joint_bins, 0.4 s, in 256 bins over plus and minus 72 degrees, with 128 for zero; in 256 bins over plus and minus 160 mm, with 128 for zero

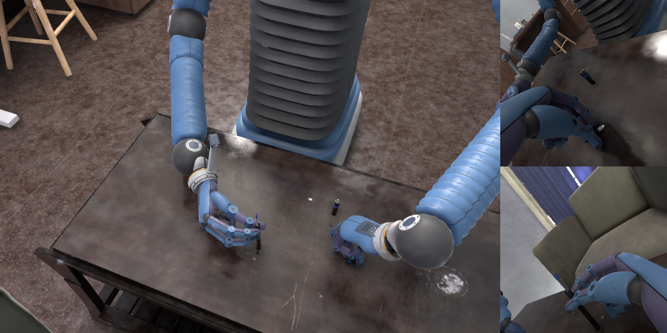R joints 29 10 -33 78 93 -20 8, 792 112 83, 8 99 -13, 100 -8 3, 6, tips 16 30 145, 25 52 142, 6 51 143, -10 36 58. L joints 52 39 -53 72 93 -86 -97, 737 317 16, 0 0 -100, 45 89 0, 16, tips 15 -26 144, 24 -58 142, 6 -58 142, -9 -31 71. Torso joints 226. Camera 1203 262 807, -59 -23 -77, -37 93 0

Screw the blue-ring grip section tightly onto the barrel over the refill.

128 128 128 128 128 128 128 0 128 128 128 128 128 128 128 128 128 128 128 128 128 128 128 127 128 128 128 7 128 122 127 128 133 127 128 134 129 128 128 128 128
